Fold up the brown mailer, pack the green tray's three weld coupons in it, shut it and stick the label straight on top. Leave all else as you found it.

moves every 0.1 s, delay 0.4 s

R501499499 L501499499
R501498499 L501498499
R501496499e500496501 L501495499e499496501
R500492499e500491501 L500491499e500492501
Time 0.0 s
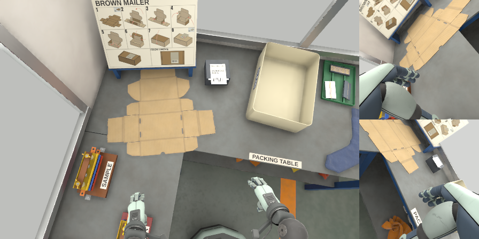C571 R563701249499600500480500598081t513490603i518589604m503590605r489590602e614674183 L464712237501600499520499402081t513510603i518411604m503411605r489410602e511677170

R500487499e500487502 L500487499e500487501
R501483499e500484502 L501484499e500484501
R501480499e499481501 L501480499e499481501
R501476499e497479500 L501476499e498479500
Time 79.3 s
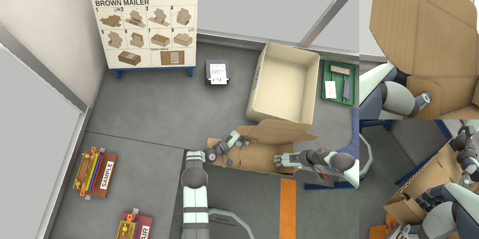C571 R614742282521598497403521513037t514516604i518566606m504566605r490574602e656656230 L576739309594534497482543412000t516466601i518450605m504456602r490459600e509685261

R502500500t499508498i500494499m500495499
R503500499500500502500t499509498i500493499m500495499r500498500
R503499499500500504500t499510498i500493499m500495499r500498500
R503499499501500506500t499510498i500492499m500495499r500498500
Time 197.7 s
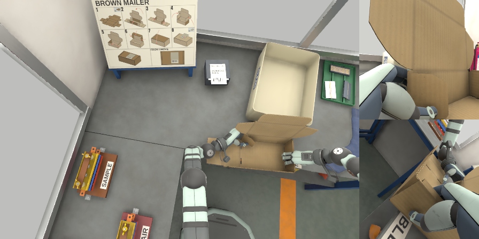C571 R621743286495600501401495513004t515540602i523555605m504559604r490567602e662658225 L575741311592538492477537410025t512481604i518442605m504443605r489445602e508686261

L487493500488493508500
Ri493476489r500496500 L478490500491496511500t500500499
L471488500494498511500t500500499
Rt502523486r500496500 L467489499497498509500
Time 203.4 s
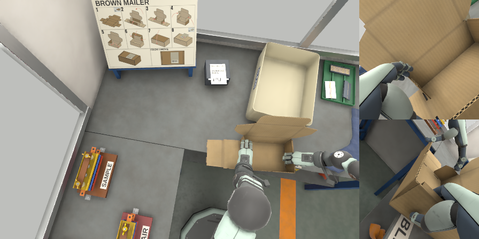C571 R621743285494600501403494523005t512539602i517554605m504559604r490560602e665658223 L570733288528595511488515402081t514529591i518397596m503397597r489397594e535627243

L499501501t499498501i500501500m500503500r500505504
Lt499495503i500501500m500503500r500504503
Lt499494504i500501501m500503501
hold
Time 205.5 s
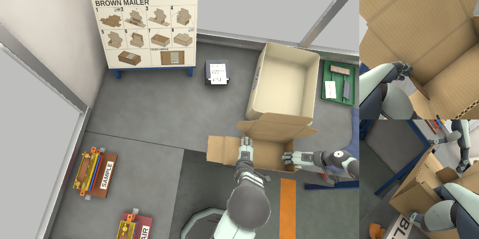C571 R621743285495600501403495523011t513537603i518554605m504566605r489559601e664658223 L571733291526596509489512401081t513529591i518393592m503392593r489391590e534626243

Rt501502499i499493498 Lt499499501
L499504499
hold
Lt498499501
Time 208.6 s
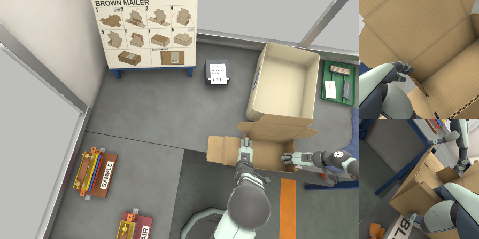C571 R620743285495600501403495523012t513536603i518554605m504568605r489559601e664658224 L571735289526596509489512401081t513526594i518396594m504389591r490397594e535627243

hold
hold
L499497499
L501492499498500500500
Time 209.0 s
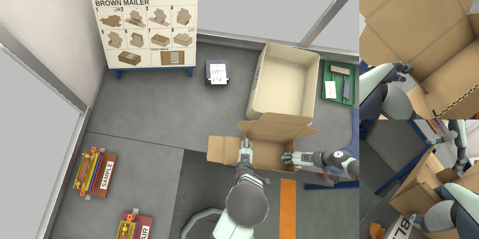C571 R621743285495600501403495523012t513536603i518554605m504568605r489559601e664658224 L571735289527596510489513401081t513525594i518396594m504389591r490397594e534628244

L509488498495500496500
Rt500503499 L517487495491501493500t500498501i500501501r500497498
L525493494489502491500t500498501
L530499494488502490500t500503499i500497499m500499500
L532503494487502489500t500498502i500501501m500502501
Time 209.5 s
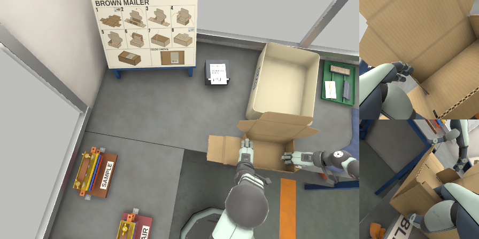C571 R621743285495600501403495523012t514536603i518553605m504568605r489559601e664658223 L573733288529596506489510401081t513523595i518396594m503394594r490397594e532626243

L532504494487502489500t500490505i500507503m500505502
L530506495488502489500t500503498i500501500m500499500
L527507497488502490500i500497498m500499500
L524507498488501491500i500495498
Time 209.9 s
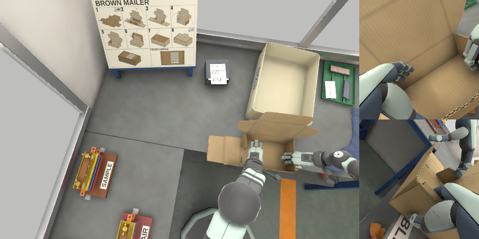C571 R621743285495600501403495523012t513536603i518553605m504568605r489559601e664658223 L587731285544589486486491401081t513522596i518397595m503395595r489395593e529628246

L513505498493501494500
hold
L499499499
hold
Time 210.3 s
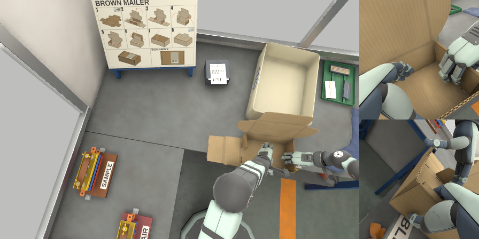C571 R621743285495600501403495523012t513536603i518553605m504568605r489559601e664658223 L598734284554579471482477404081t513525594i518396594m503395595r489395592e528636251

R499499499 L500500499
R499500499 L504502499497500498500
Rt501503499i500496499m500501500r500501501 L511505498494501495500
Rt501500500i500497500m500502500 L518507498491501492500
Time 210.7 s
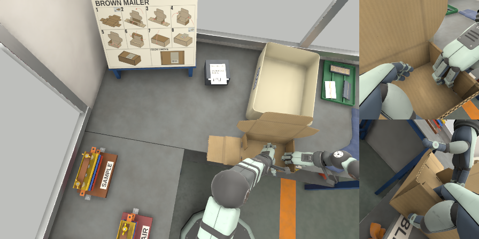C571 R621743285495600501403495523012t513536603i518553605m504568605r489559601e665658223 L600734283555578470481476405081t513526594i518395594m503395595r489395592e528637252

Rt501501500 L522509498490501491500
Rt501503499i500496499r500499500 L519507498493501494500
Rt501504499m500499500 L514503498
Rt501505498 L511500498
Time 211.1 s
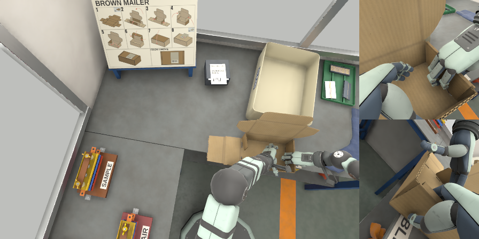C571 R621743285495600501403495523013t513535603i518553605m504568605r489559602e664658223 L605736283560571463478470407081t513526594i518395594m503395595r489395592e528643255

Ri499496499r500499500 L510501498500500500500
Rt500502499i499497499 L506501499
Rt501500500m500501500
hold
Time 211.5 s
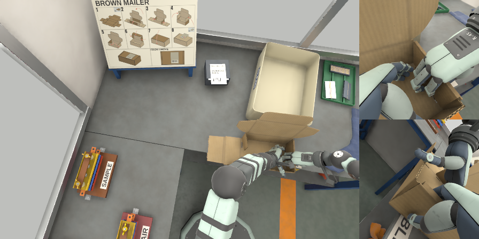C571 R621743285495600501403495523013t513536603i518553605m504568605r489559602e664658223 L612738282563565458476465409081t513526594i518395594m503395595r489395592e530648256

Rt500501500r500499500
Ri500498500
hold
Lt499499501
R498499499
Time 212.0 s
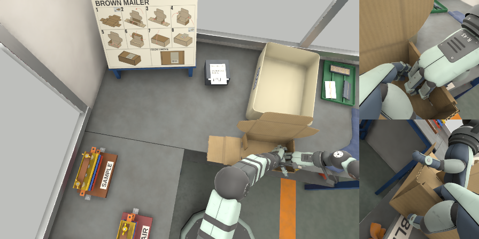C571 R620743285495600501403495523014t513534604i517553605m504569605r489557602e664658223 L614738282563565458476465410081t513527593i518395594m503395595r489395592e531649256

hold
Rr500499500 Lt500498501
hold
R499500499
hold
R499501499 L501501499501500499500t499499501
L502502499502500499500
L502503499502500500500
Rt501503499 L502503499
Rt501504498i500498499r500499500 L501502501501500500500
Rt501505498i500497499 L501502503t498499500
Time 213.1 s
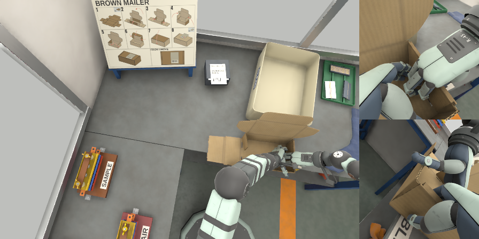C571 R620743285495600501403495523014t513534604i517553605m504569605r489557602e664658223 L614739282563565459475466409081t513527594i518395594m503395595r489395592e532650256

Rt501504499i500498500 L500502504
L500502504t496498501
L500502504
Ri500498499 L500503503
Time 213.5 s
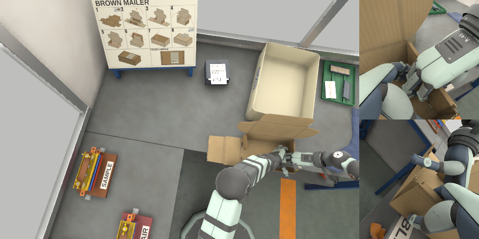C571 R620743284495600501403495523014t513534603i517553605m504569605r489556602e664658224 L615739283563566459475467409081t514527593i518395594m503395595r489395592e532650256

Rt501505498i500497499m500499500 Lt495498501
Rt501506498
Rt501504499i500498500 L499503500t495498501
hold
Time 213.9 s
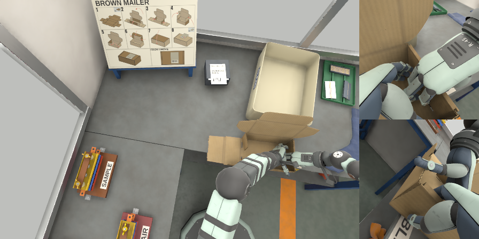C571 R620743285495600501403495523014t513534604i517553605m504569605r489556602e664658224 L615738284563566459475467409081t514527593i518395594m503395595r489395592e533651256

Rt502505498i500497499 Lt494498501
Rt502507498
R499501500
R499503500t502506498
R499505499t501506497 Lt493497501
R499506499
R499507499
R499507500
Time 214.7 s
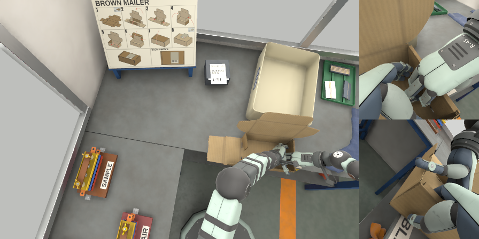C571 R620744285495600501403495523013t513535604i518553605m504568605r489556602e664658224 L615738284563566459475467409081t514527593i518395594m503395595r489395592e533651256

R499507500
R499508499
R499509499
Rt501506498
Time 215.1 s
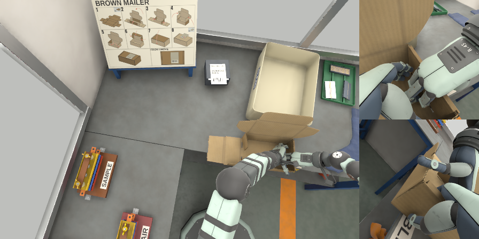C571 R620745285495600502403495523013t513535603i518553605m504568605r489556602e664659224 L615738284563566459476467409081t512527593i517395594m503395595r489395592e533651256

hold
hold
hold
Lt496497501
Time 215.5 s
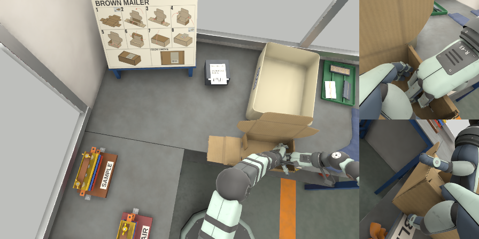C571 R620746285495600502403494523013t513534603i518552605m504568605r489556602e664660224 L615738284563566459476467409081t512527593i517395594m503395595r489395592e533651256

Li501501500
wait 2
R499509499
R499511499
R499513498t500506499i500496499
R500514498
R500514498i500497499
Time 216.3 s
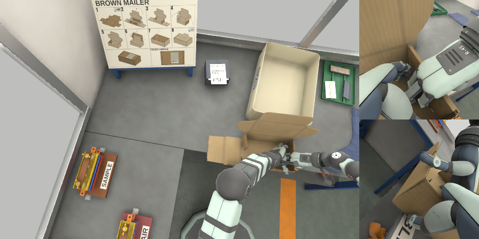C571 R620746285495600503403494523013t513534603i518552605m504568605r489556602e664660224 L615738284563566459476467409081t512528592i518396594m503395595r489395592e533651256

Li500500501
hold
hold
Lt497496502
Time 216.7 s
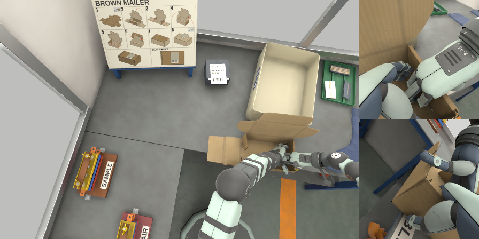C571 R620746285495600504403494522014t513533604i518550604m504568605r489556602e664660225 L615738284563566459476467409081t512528592i518396594m503395595r489395592e533651256

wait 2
R501512498 L500504501
R500510498 L501504501
R500508498 L501505501499500500500i501500500
R500506498t501508497 L501506500497500500500
L500507500495500500500
L500508499495500500500i501500500
Li501501500
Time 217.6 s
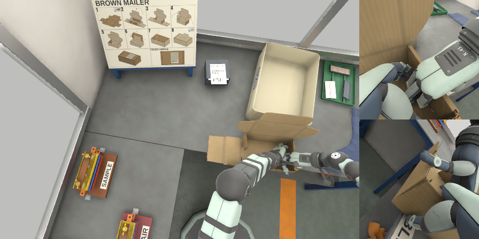C571 R620746285495600503403494522014t513532604i518550604m504568605r489556602e664660225 L615738284563565458476465409081t512528592i517395595m503395595r489395592e533651256

Rt501506498
Rt500502500i500499500
Rt500499500i500501500
Rm500501500r500501500
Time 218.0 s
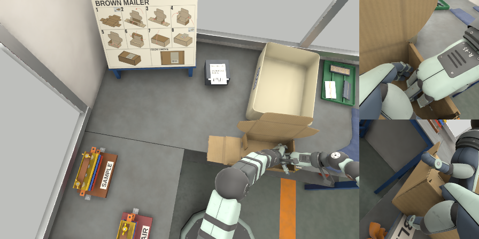C571 R620746285495600503403495523014t513532604i518550604m504568605r489556602e664660225 L615739284563563455476460411081t513528592i518395594m503395595r490394592e533653256

Rt500499500i500501500m500502500r500502500
Ri500502500 Lt495495503r499500500
Rt501498499i500505500m500504500r500504500
Rt501491500i500512501m500507501r500506500 Li500501500
Rt501482499i500518501m500510500r500509500 Lr498500500
Rt500481500i500522500m500513500r500510500
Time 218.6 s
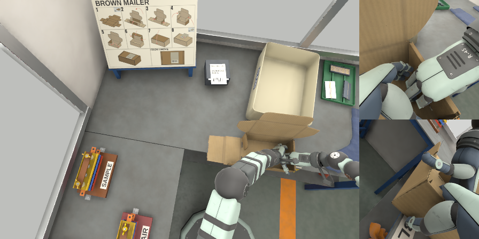C571 R619746285495600502403495522018t512530605i518551604m504569605r489557602e664660225 L615739284563563455476460411081t513528592i518395594m503395595r490394592e533653256

Rt500487500i500520500m500511500 Li500501501
Ri500514499m500504500
Rt500495500i500499500m500498500
Rt500495500i500492501m500496500
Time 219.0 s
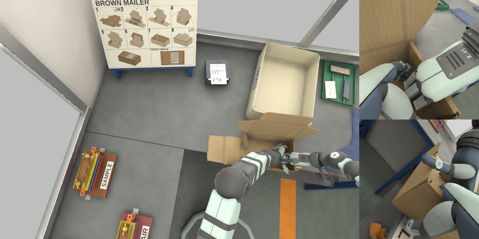C571 R619746285495600502403495522040t513518604i518563605m504578605r489565602e663660225 L615739284563563455476460411081t513527593i518395593m503395595r490394592e533653256

Rt500495500m500496500
Rt500495500m500497500 Li501501501
Rt500495500i500497500
Rm500498500 Lr498500499
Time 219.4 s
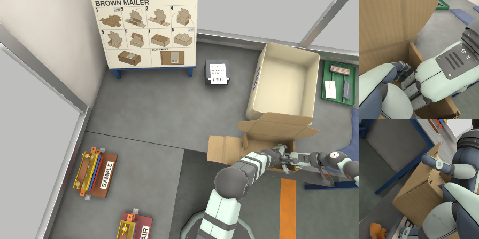C571 R619746285495600502403495522056t513511604i518576604m504583605r489570602e663660225 L615739284563563455476460411081t513527593i517395594m503395595r490394592e533653256

Rt500497501i500496500m500497500 Lt494496502
hold
hold
Rt499497500i500499500m500498500
Ri500501500m500497500 Lr499500501
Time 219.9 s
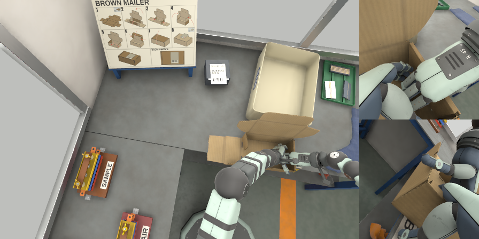C571 R619746285495600502403495522053t513508604i518570605m504578605r489570602e663660225 L615739284563563455476460411081t513527594i518395594m503395595r489395592e533653256

L501506499
R501503499m500497500 L502506499
R500499499t499497500 Lr499499500
R501486499500498501500t500498500i500501500 Lr499499500
R505465499500495502500t500501500m500499500
R507453499500494501500t501503500m500498500
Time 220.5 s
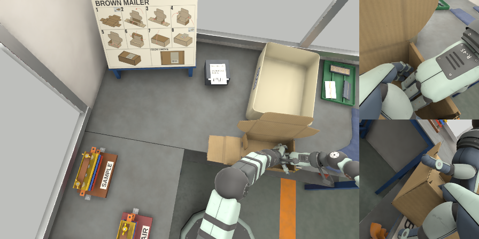C571 R619746285496600502403495522051t512508605i518569605m504575605r489570602e663660225 L615739284563563455477460411081t513527594i518396594m503395595r489395592e533653256

R507455500500494501500m500497500 Li501500500
R509466501498497502500 Li501500500
R512481503495505504500t500501500 Lt494496502
R515493503492511506500
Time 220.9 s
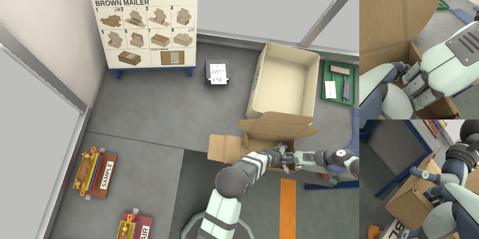C571 R621731284494600501401494516051t512508605i518570605m504572605r489570602e664652222 L616739285563563455476460411081t513526594i518396594m503395595r490395592e533653256

R519499503490514506500
R520500503490515506500 Li501500500
R518500503490515507500
R515501504490515507500
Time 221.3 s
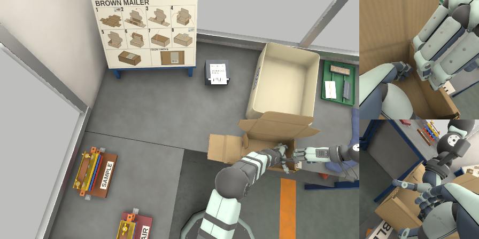C571 R626724285488599495403490522049t513509605i518570605m504570605r489570602e666650220 L616739285563563455476460411081t513526594i518396594m503395595r490394592e533653256

R509502505490514506500
R505502505490514506500 Li501499500
R502502505491514506500
R501502506491515506500 Lr498499499
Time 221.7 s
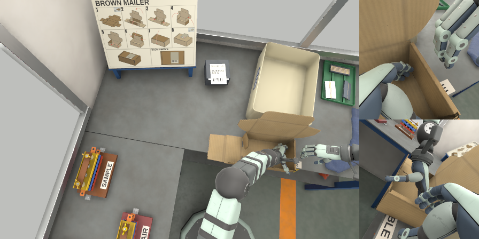C571 R633724286476596484412485545049t513509605i518570605m504570605r489570602e669655218 L616739285563563455476460411081t513526594i518396594m503395595r490394592e533653256

R500503506490515507500
R501503506490515507500 Li501500500
R500503506490515506500
R500503506490514506500
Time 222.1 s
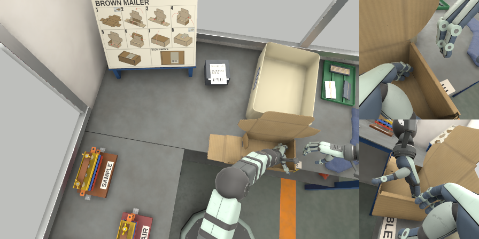C571 R634725288463590477425486565049t513509605i518570605m504570605r489570602e670660218 L616739285563563455476460411081t513526594i518395594m503395595r490394592e533653256

R500503506491514506500 Li501501500
R500503506491515507500 Lr498500500
R500503505490515507500e503514497
R500503505490515506500e503514497
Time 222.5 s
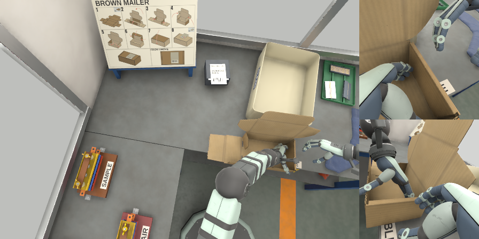C571 R634726291449582473443491582049t513509605i518570605m504570605r489570602e672665217 L616739284563563455476460411081t513526594i518395594m503395595r490394592e533653256

R500503506490515506500
R499503506490514506500 Lt494495502i501501501
R499503506490514507500
R500502505491515507500
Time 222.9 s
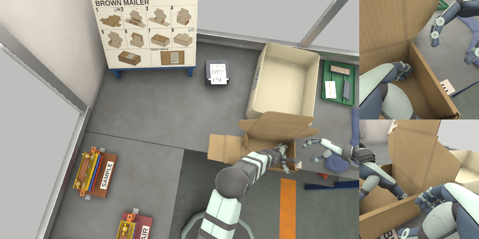C571 R634727294434571476466501594049t513509605i518570605m504570605r489570602e673670215 L616739285563563455476460411081t513527594i518395594m503395595r490395592e533653256

R500503504491515506500 Lr498499501
R499503505490515506500
R499503505490514506500
R499503505490514506500
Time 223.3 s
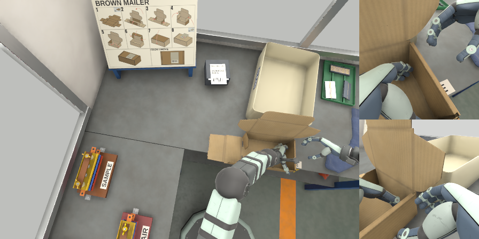C571 R633728296423561481484511598049t513509605i518570605m504570605r489570602e675674213 L616739285563563455476460411081t512527593i518395594m503395595r489395592e533653256

R499503505490515507500 Lt496495503
R499503505490515507500 Lr498499499
R499503505491514506500
R494503509492513505500 L500506498500501500500
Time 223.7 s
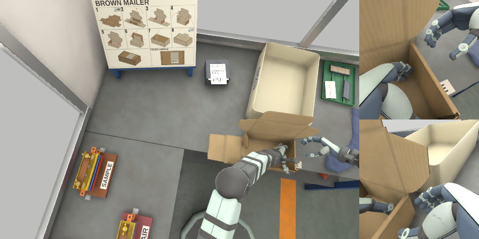C571 R633729299415551490504525597049t513509605i518570605m504570605r489570602e676676211 L616739285563563455477460411081t512527593i518395594m503395595r490394593e533653256

R485503518494509504500
R484502519497504502500 Li501501501r498499499
R491501510499502500500
R498500502
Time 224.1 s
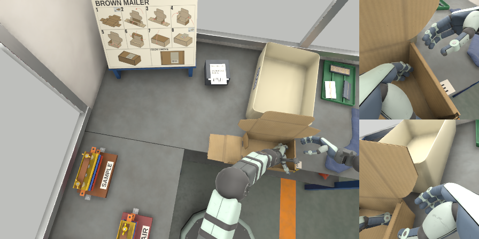C571 R632730302409542502521540589049t513509605i518570605m504570605r489570602e676678210 L616739285563563455476460411081t512526594i518395594m503395595r490394593e533653256

R500500499500500500500 L500506497
R500500499 Lr498499499
hold
R496500500
